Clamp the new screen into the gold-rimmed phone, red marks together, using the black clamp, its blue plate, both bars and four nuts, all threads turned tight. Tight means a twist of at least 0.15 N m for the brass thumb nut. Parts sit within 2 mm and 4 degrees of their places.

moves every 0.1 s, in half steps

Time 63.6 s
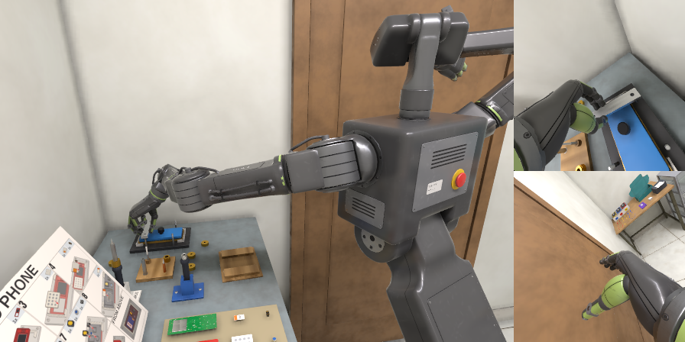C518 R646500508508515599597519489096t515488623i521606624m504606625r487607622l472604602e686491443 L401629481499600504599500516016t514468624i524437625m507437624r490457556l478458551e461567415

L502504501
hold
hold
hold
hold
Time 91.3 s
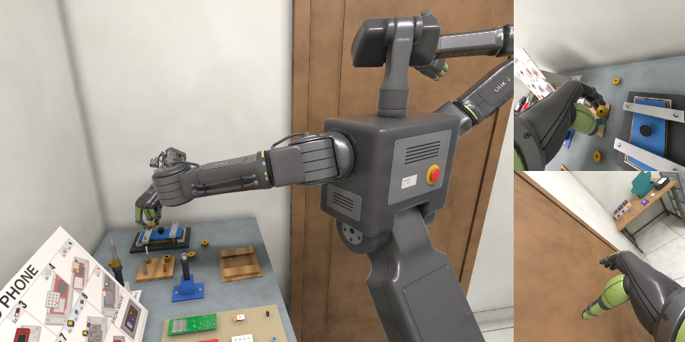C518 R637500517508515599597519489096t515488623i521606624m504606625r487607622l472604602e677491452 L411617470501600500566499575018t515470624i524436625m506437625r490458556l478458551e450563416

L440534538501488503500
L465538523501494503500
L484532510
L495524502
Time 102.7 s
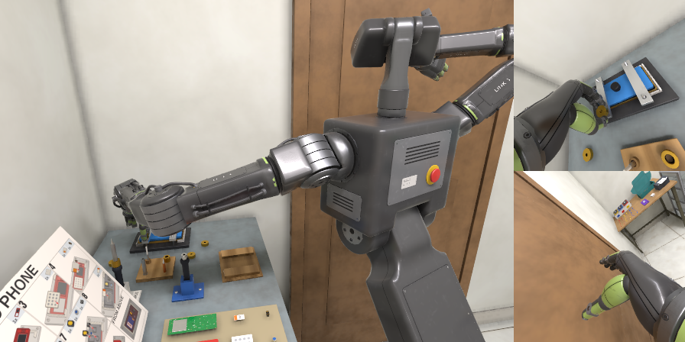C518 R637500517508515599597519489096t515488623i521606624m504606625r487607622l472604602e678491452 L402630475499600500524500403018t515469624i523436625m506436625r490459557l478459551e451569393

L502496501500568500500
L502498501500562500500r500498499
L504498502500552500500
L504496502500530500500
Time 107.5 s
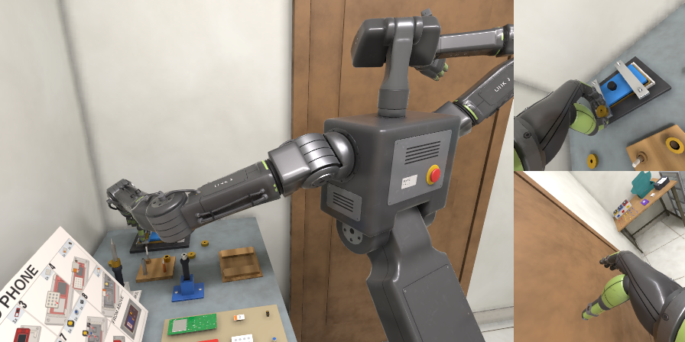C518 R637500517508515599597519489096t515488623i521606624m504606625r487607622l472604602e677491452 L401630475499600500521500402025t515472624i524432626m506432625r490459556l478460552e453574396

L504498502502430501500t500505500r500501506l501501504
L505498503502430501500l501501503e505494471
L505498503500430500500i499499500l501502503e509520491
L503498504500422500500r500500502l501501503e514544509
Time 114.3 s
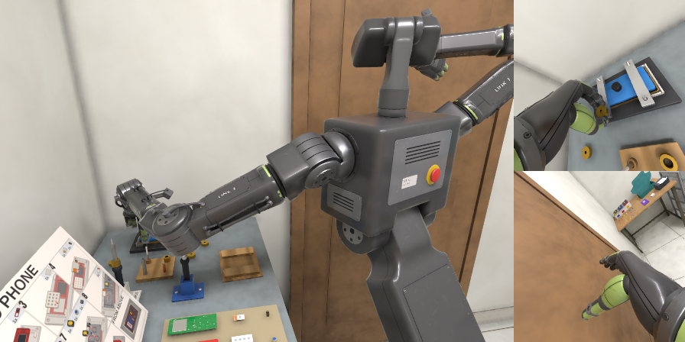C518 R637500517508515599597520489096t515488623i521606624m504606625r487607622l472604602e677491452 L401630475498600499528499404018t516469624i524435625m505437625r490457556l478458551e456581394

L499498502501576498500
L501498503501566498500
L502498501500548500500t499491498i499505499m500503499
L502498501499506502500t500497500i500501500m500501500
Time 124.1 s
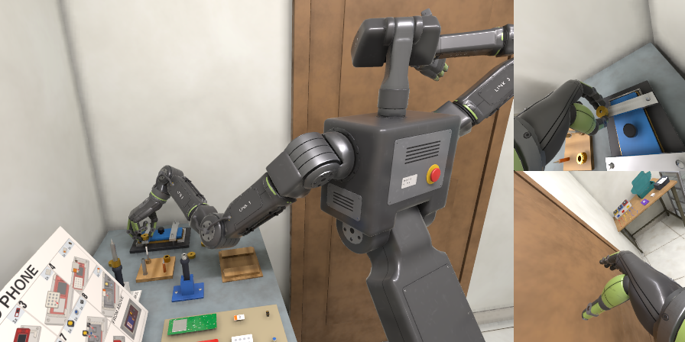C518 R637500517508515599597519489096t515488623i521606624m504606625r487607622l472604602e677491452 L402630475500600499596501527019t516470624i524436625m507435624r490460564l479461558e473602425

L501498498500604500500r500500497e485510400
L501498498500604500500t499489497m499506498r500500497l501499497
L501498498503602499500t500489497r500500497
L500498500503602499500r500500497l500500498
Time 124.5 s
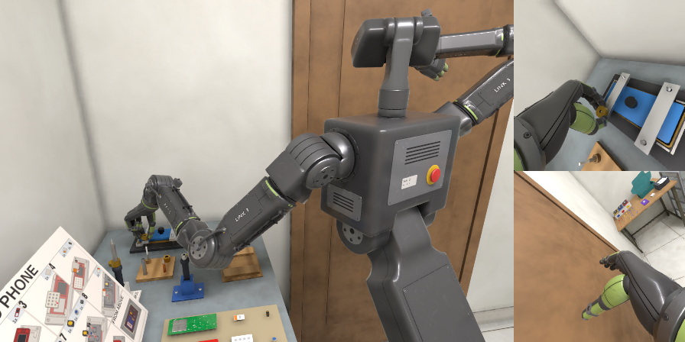C518 R637500517508515599597520489096t515488623i521606624m504606625r487607622l472604602e677491452 L402630475499600499588501452018t515469624i524436625m506435625r491460560l480460555e469602406

L498498499501600498500r500500497l500500498
L498498499501598498500
L498498499503598499500
L498496499503598499500m500505498r499499499l500499499
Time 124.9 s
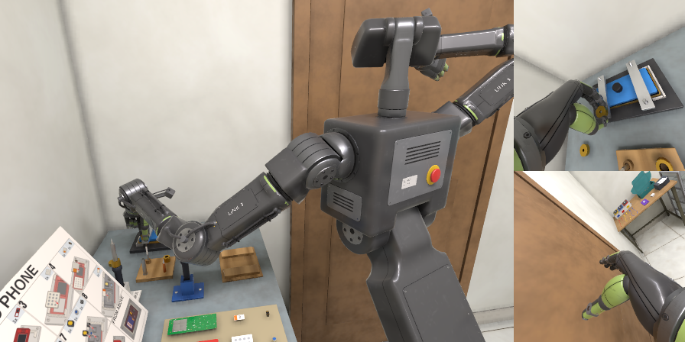C518 R637500517508515599597520489096t515488623i521606624m504606625r487607622l472604602e677491452 L402630475499600500532500405018t515469624i524437625m506436625r491460558l479460553e462593402

L499496502502586501500
L499496502502566501500t499489497
L499496502500528500500t499495498i499503499m500502499
L499496502500484500500t499500500i500499500m500499500r501501500l500501500
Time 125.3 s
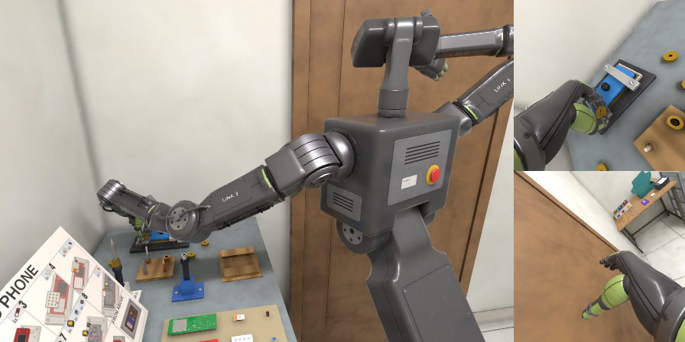C518 R637500517508515599597519489096t515488623i521606624m504606625r487607622l472604602e677491452 L401630475498600501487500401019t516470624i524436625m506436624r490459557l479459552e458586411

L502498501500446500500t500502500i500497500m500497500
L503498499500418500500t500503500i500495500m500495500
L503498499500406500500t500503500e530544454
L502496501500402500500t500503500r500500501l501500501
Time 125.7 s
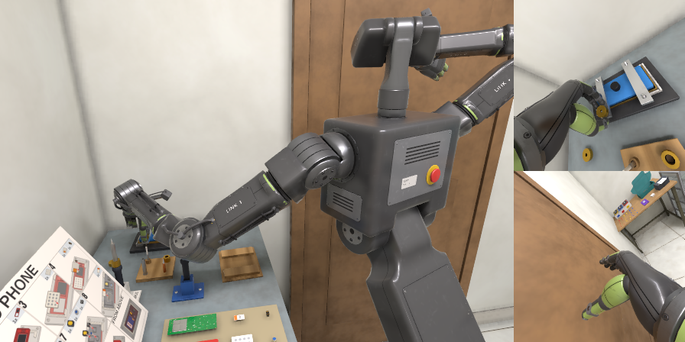C518 R637499517508515599597519489096t515488623i521606624m504606625r487607622l472604602e677491452 L401630475498600500539500408027t515474624i524432625m506432624r491460557l478460552e463594401

L503498504500400500500i500498500m500499501r500501502l501501502
L503498504500400500500t500502500m500499501r499499505l500501505
L503498504500398500500r499500504l500501504
L501498503500398500500m501499500
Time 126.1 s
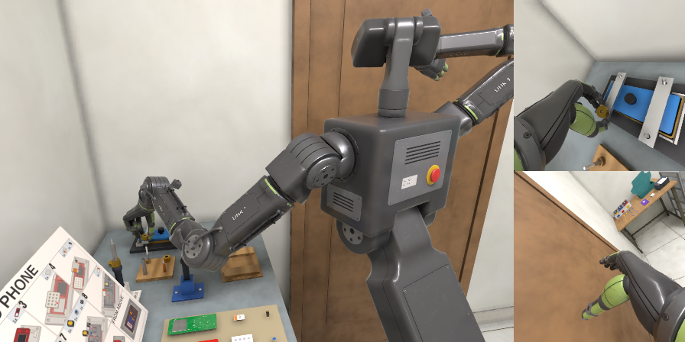C518 R637500517508515599597519489096t515488623i521606624m504606625r487607622l472604602e677491452 L401630475499600500587501450030t515476624i524430625m506430625r490460561l479461556e468601405

L501498503500396500500r500500502l500500502
L504498502498396499500r500500502
L504498502498396499500t500499500m500501500r500499503l500499502
L503500504498396499500t500494499i500502500m500503499r500499501l501499500
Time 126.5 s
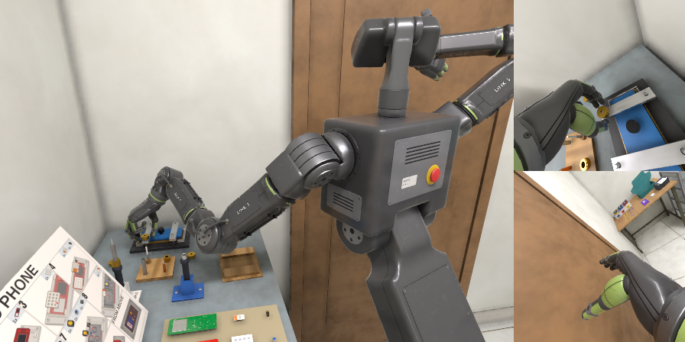C518 R637500517508515599597519489096t515488623i521606624m504606625r487607622l472604602e677491452 L401630475499600501594501534031t515476624i524430625m507430625r490460565l478461558e471601425

L503498504498408499500t500491500i500508500m500509500r500499502l501500501
L504496502498428499500t500497500i500509500m500504500r500500501l500500501
L503498499498462499500t500503500i500504500m500504500
L503498499498508499500t500498500i500499500m500502500
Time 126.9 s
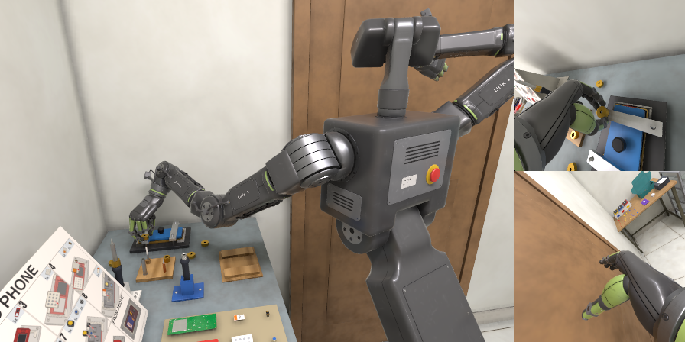C518 R637500517508515599597519489096t515488623i521606624m504606625r487607622l472604602e677491452 L401630475499600500565500576021t515472624i524436626m507434625r490460566l479461559e471592440

L503498499501548498500t501492499i499502499m499504499r500500498l500500498
L503498499501580498500t501487497i499505498m499506497r500500497l501500497
L503498499500596500500t500492498i499505499m500505498r500500497
L501498498500602500500t499490498i499506499m500506498r500500497l501499497e493530397
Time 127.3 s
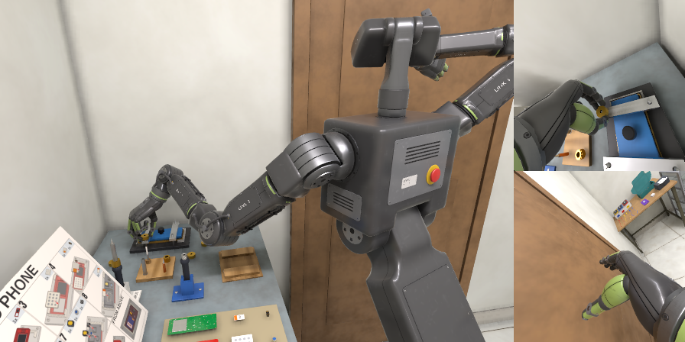C518 R637500517508515599597520489096t515488623i521606624m504606625r487607622l472604602e677491452 L402630475500600500594500534019t516470624i524436625m506436625r490460563l479461557e472601426

L501498498500602500500t499489497m500507498r500500497
L501500498500602500500t499488497i499507498r500500497l500500498
L501500498500602500500t499487496r500500497l500500498
L501500498501602498500l500500498
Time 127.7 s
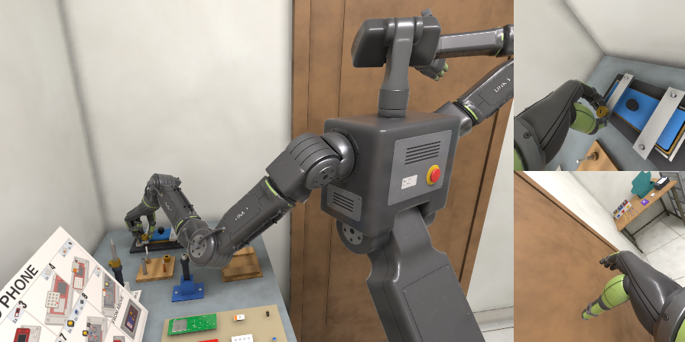C518 R637500517508515599597520489096t515488623i521606624m504606625r487607622l472604602e677491452 L402630475499600499591501459018t516470624i524436625m506436625r490460560l479460554e469602407

L501500498501602498500r500499497l500499498
L500498500503600499500
L500498500503598499500
L500498500501596498500t499487496r499499499l500499499
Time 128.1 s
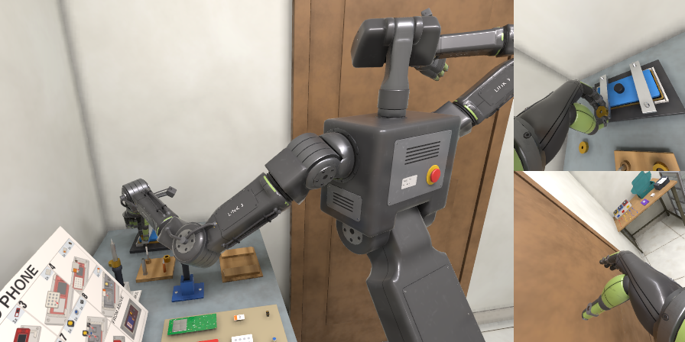C518 R637499517508515599597519489096t515488623i521606624m504606625r487607622l472604602e677491452 L402630475498600500539500408018t516470624i524436625m506436625r491459557l479459552e462594401

L500498500500592500500
L499498502502574501500
L501498503502552501500r500498499
L502496501500528500500
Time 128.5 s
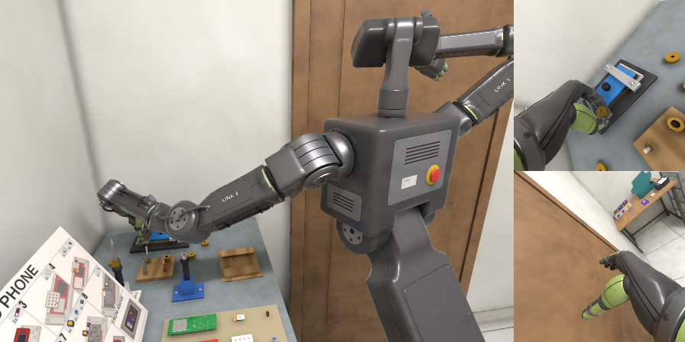C518 R637500517508515599597519489096t515488623i521606624m504606625r487607622l472604602e677491452 L401630475499600501485501401018t516470624i524436625m506437625r490458556l478458551e457585412

hold
L502498501
hold
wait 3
L501498503t498487496
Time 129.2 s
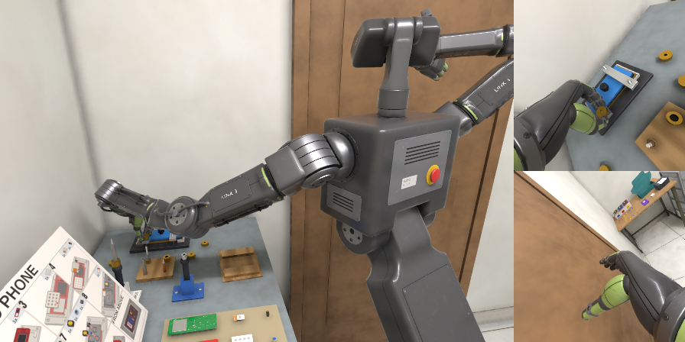C518 R636500517508515599597519489096t515488623i521606624m504606625r487607622l472604602e677491452 L401630475499600501481500402018t515470624i524436625m506437625r490457556l478458551e457584413

hold
hold
L501498503499478502500t499491498i499504499m500504499
L502498501499454502500t500498500i500501500m500501500
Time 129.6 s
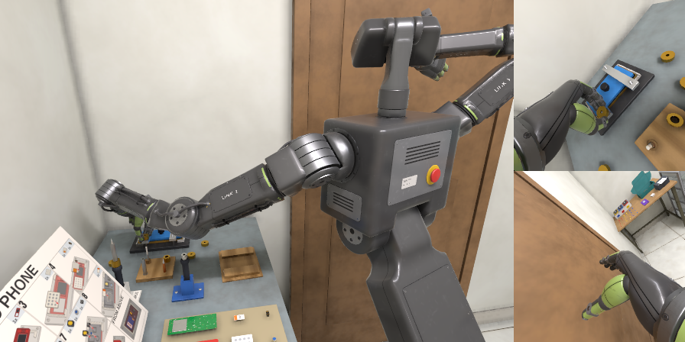C518 R637500517508515599597519489096t515488623i521606624m504606625r487607622l472604602e677491452 L401630475499600500483500401018t515470624i524437625m506437625r490457556l478458551e457585412

L502498501500430500500t501501500i500498500m500498500
L502500501500412500500t501503500i500496500m500496500e535554453
L504500502502404501500t501504500i500494500m500494500r500501501l500500501e541556473
L504498502502402501500t501504500r500502504l501502503
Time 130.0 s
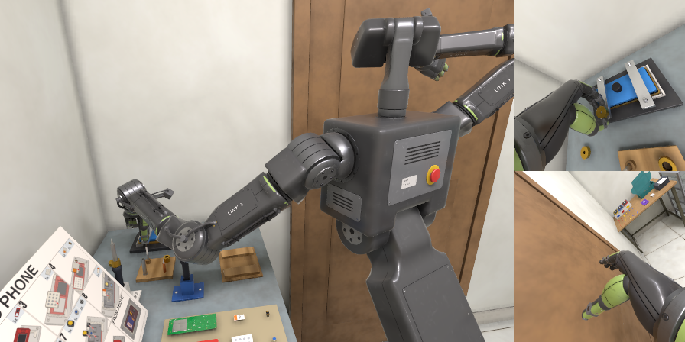C518 R637499517508515599597519489096t515488623i521606624m504606625r487607622l472604602e677491452 L401630475499600500546501411026t515474625i524432625m506433626r490457556l478458551e464596402

L502496501500400500500t500503500r500501503l501502504
L502498501500398500500r500501506l501503504
L503498504500398500500l500501505
L503500504498396499500
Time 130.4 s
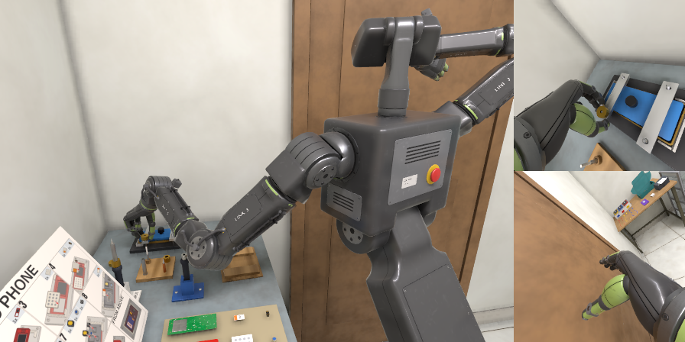C518 R637500517508515599597519489096t515488623i521606624m504606625r487607622l472604602e677491452 L402630475499600500594501466032t515477625i524430625m506430626r490459562l479462557e470602408

L501500503498396499500r500500502
L501498503498396499500t500498500i500502500m501502500r500501503
L501498503498398499500t500495499i499502500m500503499r500501502
L504498502498398499500t500498500i500502500m500501500
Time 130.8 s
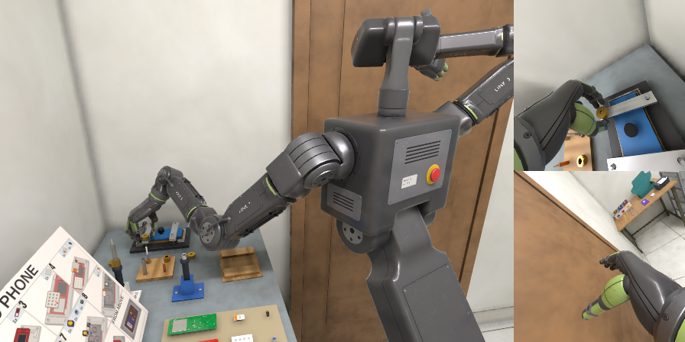C518 R637500517508515599597519489096t515488623i521606624m504606625r487607622l472604602e677491452 L401630475499600501591500541028t515475624i524431625m506432625r490460566l478461559e473601429

L504498502498414499500
L504496502498436499500
L504496500498464499500
hold
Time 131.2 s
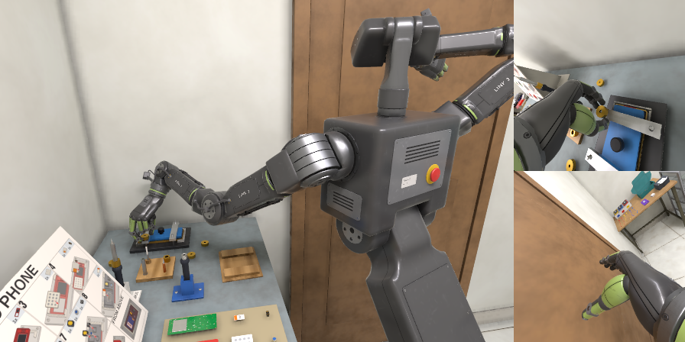C518 R637500517508515599597519489096t515488623i521606624m504606625r487607622l472604602e677491452 L401630476500600500561500579028t515474624i524432625m506432626r490460566l478461559e472591443

L503498499500498500500
hold
hold
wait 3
L499500497
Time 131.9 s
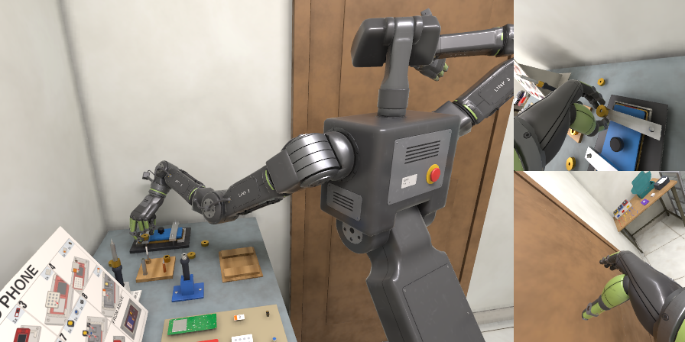C518 R637500517508515599597519489096t515488623i521606624m504606625r487607622l472604602e677491452 L402630476500600500560500580028t515475624i524432625m506432626r490460566l478461559e472591443

hold
L499498497
hold
hold
hold
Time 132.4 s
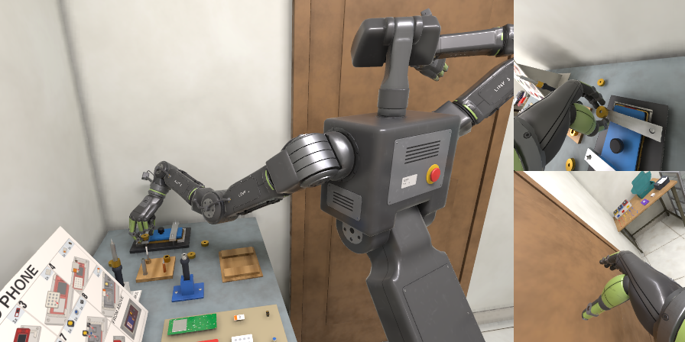C518 R637500517508515599597519489096t515488623i521606624m504606625r487607622l472604602e677491452 L401630475500600500560500580028t515475624i524432625m506432626r490460566l478461559e472591443

Le491496491
Le480492482
Le475488477
Le475486477
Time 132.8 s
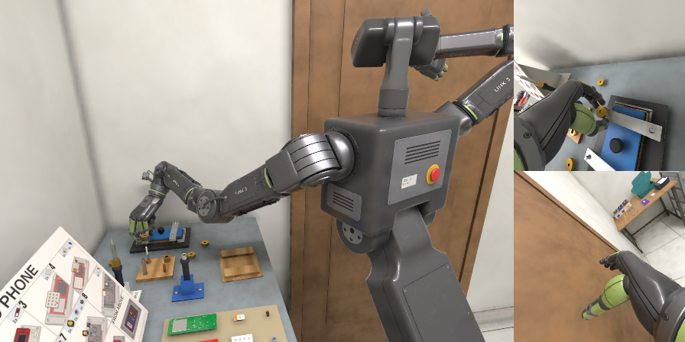C518 R637500517508515599597519489096t515488623i521606624m504606625r487607622l472604602e677491452 L401630476499600500560501580028t515475624i524432625m506432626r490460566l478461559e469589440

Le474482479
L501496498e474478479
Le476476480
Le477476483
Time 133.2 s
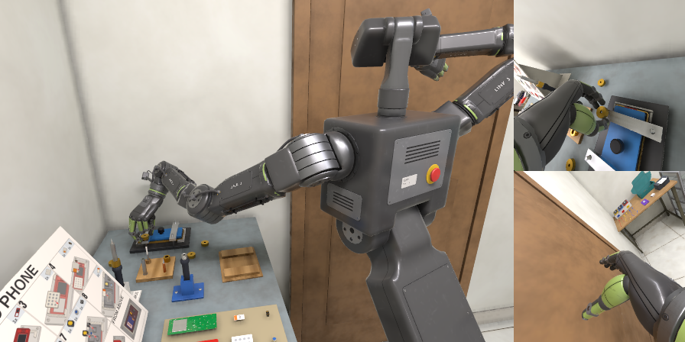C518 R637500517508515599597519489096t515488623i521606624m504606625r487607622l472604602e677491452 L401630476500600500561501580028t515474624i524432625m506432626r490460566l478461559e464585435

L501498498e478476485
L501496498500498500500e480472486
L501496498e483472490
Le485472491
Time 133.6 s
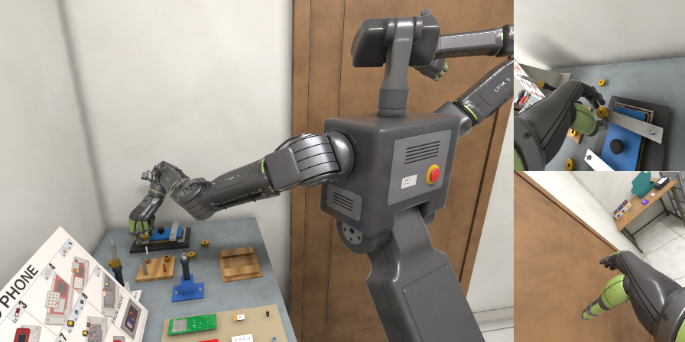C518 R637500517508515599597519489096t515488623i521606624m504606625r487607622l472604602e677491452 L401630476499600499560501580028t515474624i524432625m506431626r490460566l478461559e459579432

Le485470491
Le486470493
L501496498e487470494
Le488468497
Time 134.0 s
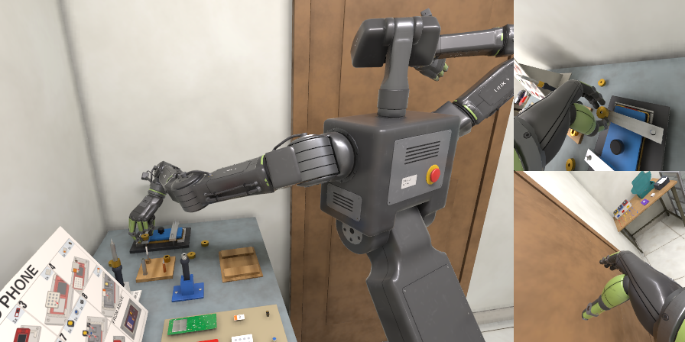C518 R637500517508515599597519489096t515488623i521606624m504606625r487607622l472604602e677491452 L401630476500600499560501580028t515474624i524432625m506431626r490460566l478461559e456573431

Le489468499
Le491468500
Le492468503
L500496500e496470505
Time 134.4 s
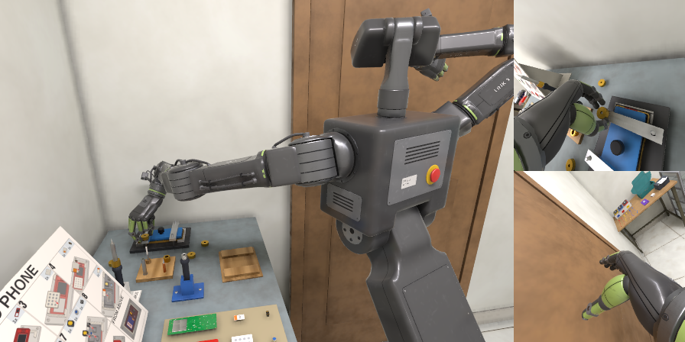C518 R637500517508515599597519489096t515488623i521606624m504606625r487607622l472604602e677491452 L401630475500600500560500580028t515474624i524432625m506431626r490460566l478461559e454566431

Le496468509
hold
L501496498
hold
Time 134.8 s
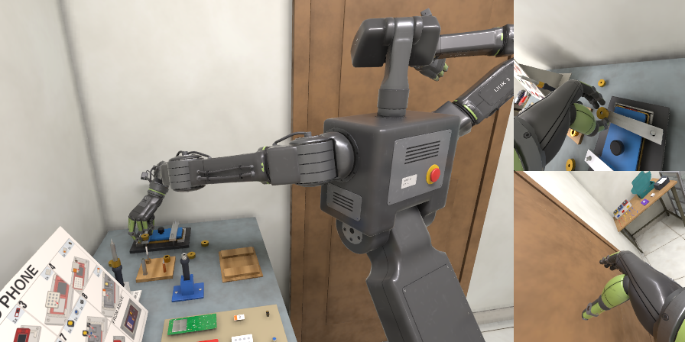C518 R637500517508515599597519489096t515488623i521606624m504606625r487607622l472604602e677491452 L401630475500600500560500580028t515475624i524432625m506431626r490460566l478461559e454562432

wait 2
Lt500499500m500501500
L502498501498502499500t500495500i500505500m500506500
hold
L503498499t500500499i500505500m500506500
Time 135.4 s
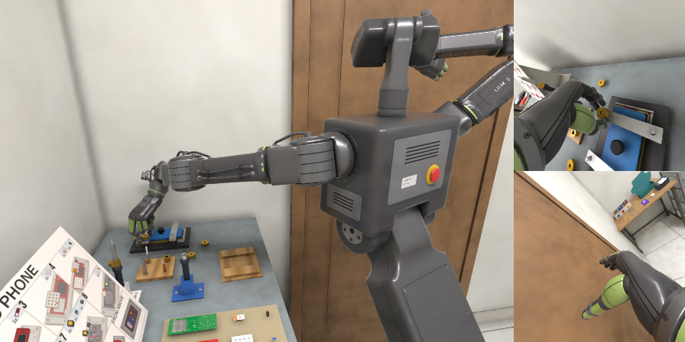C518 R637500517508515599597519489096t515488623i521606624m504606625r487607622l472604602e677491452 L401630476501600499561501579022t515473625i524436625m506436626r490460566l478461559e454562432

Lt500496499i499501500m500501499
Lt501490498i499502499m500503498r500500499l501500499
Lt501485496i499504498m500505497r500500497l501500497
L501498498500504500500t501485496i499505498
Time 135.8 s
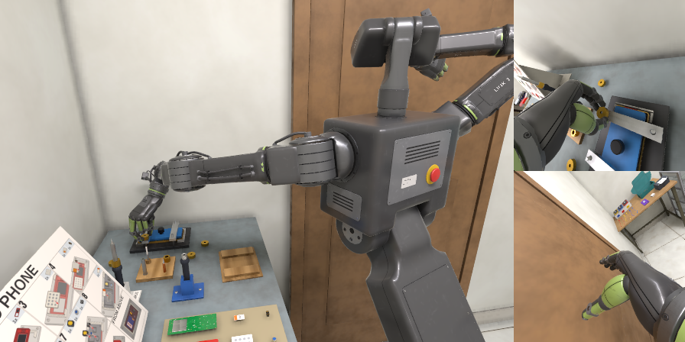C518 R637500517508515599597519489096t515488623i521606624m504606625r487607622l472604602e677491452 L402631476501600499561501579018t515471624i523437625m506437625r490460564l479461557e454562432

L501498498500522500500t501487497r500500497l501500497
L502498496500544500500t500490498i500504499r500500497e482484449
L502498496502570501500m500504499l500499498
L502498496501592498500t500489497m500505499r500500497l500500498
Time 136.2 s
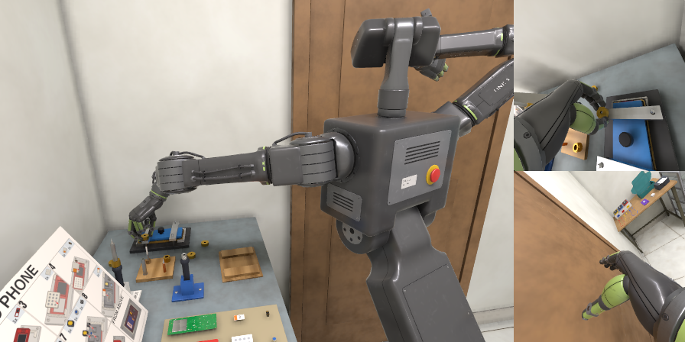C518 R637500517508515599597520489096t515488623i521606624m504606625r487607622l472604602e677491452 L402630476500600499587500549018t516471624i524437625m506437625r490460560l479460554e450559422

L502498496501604498500t500487496i499505499m500505498l500500498
L502500496500606500500t500486496i499506499m500506498r500499497l500499498e490480407
L502500496500604500500i499506498
L501500498500602500500t499486496l500499499
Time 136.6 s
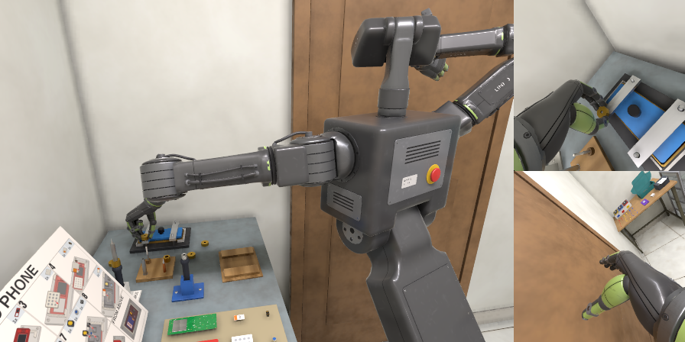C518 R637499517508515599597519489096t515488623i521606624m504606625r487607622l472604602e677491452 L402630476500600499599500483018t517470624i524437625m506437625r490459557l479460552e448556403

L499500497500584500500r499499499l500499499
L499498497501560498500
L499498497501532498500
L501500498502512501500t498487496r500498499
